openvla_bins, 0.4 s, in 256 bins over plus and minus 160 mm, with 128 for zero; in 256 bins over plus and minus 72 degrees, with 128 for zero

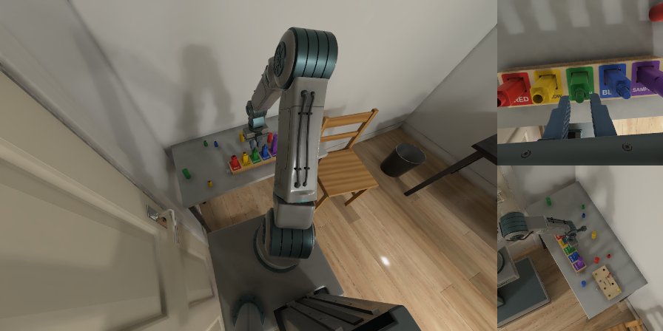R 32 -99 853, 0 56 83, 92 -32 22, 24. Base. Head -19 55. Camera 774, 0 -57 -82

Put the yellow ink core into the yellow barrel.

162 77 106 129 127 128 65 128 128 128 128 128
